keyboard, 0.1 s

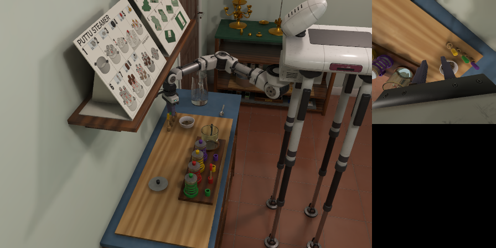R -110 1140 1629, 1 100 -2, -54 2 84, 34. Base. Camera 2113, -1 60 80, 100 2 0

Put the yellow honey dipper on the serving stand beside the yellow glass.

> a7 f5 w12
